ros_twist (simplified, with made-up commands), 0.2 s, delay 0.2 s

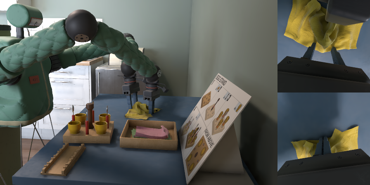R 773 59 13, 0 -2 -100, -25 -97 2, 2. L 666 88 32, 15 -5 -99, -27 -96 1, 52. Base. Camera 994 -1276 419, -21 95 -22, 98 22 2

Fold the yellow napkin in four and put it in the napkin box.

right_twist: {linear: {x: 0.000, y: 0.000, z: 0.000}, angular: {x: 0.00, y: 0.00, z: 0.00}}
right_gripper: {position: 0.005}
left_twist: {linear: {x: 0.004, y: -0.001, z: -0.011}, angular: {x: 0.00, y: 0.00, z: 0.00}}
left_gripper: {position: 0.052}
cmd_vel: {linear: {x: 0.000, y: 0.000}, angular: {z: 0.00}}
